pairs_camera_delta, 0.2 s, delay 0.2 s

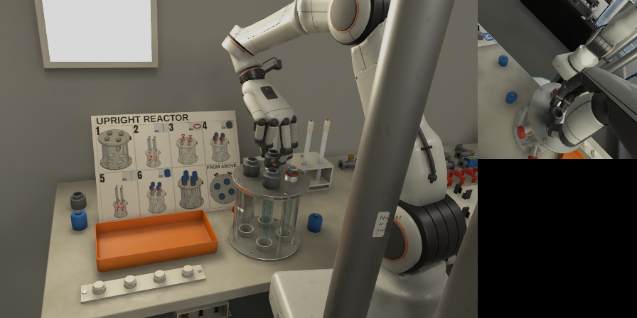R 87 -11 1019, -6 90 43, 57 39 -73, 32, tips 20 40 176, 34 94 177, 8 93 177, -14 58 81, -31 59 73. Base. Camera 642, 7 -90 -42

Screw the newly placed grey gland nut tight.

position x=+2 y=+1 z=+1 rotation rx=-3.3 ry=+40.0 rz=+19.6 grip=-14 thumb thumb_x=+5 thumb_y=+28 thumb_z=-9 index index_x=-2 index_y=-13 index_z=-4 middle middle_x=+0 middle_y=-13 middle_z=-5 ring ring_x=+0 ring_y=+2 ring_z=-1 little little_x=+0 little_y=+1 little_z=-1 | base forward=+0 left=+0 turn_left=+0.0
